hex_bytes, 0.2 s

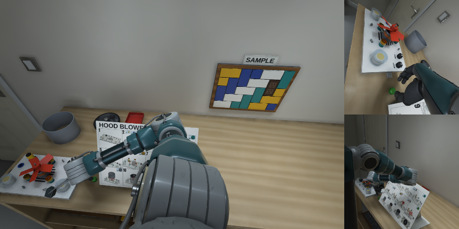R -367 691 352, 9 99 10, -70 -1 72, 27, tips 15 26 125, 24 67 125, 6 68 126, -10 40 66, -21 39 59. Base. Head -83 43. Camera 1629, 0 68 73, 100 0 0

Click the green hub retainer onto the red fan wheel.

7F57EE83B800800800B87800800800800800800800800800800800800800800800800800800800800
